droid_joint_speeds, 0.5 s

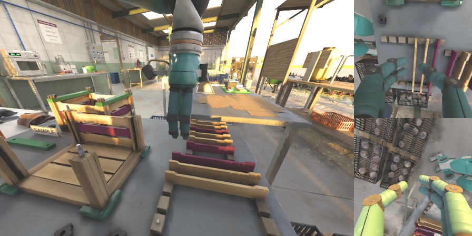R joints 79 104 -64 138 -77 80 81, 300 -322 249, 0 1 -100, -89 46 0, 20, tips 0 -19 145, 12 18 146, -12 18 147. L joints 101 79 -96 129 -81 69 101, 341 225 185, -9 -5 -100, 82 56 -10, 20, tips 0 19 146, 12 -18 147, -12 -18 147. Torso joints 471. Base. Head 46 24. Camera 172 66 316, 63 65 -41, 72 -70 0

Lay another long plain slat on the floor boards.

[0.00, 0.00, 0.00, 0.00, 0.00, 0.00, 0.00, 0.84, 0.000, 0.000, 0.000, 0.000, 0.000, 0.000, 0.000, 0.000, 0.000, -0.20, -0.62, -0.06, -0.44, -0.22, -0.19, 0.17, 0.84, 0.000, 0.000, 0.000, 0.000, 0.000, 0.000, 0.000, 0.000, 0.000, 0.001, 0.000, 0.000, 0.000, 0.00, 0.00]
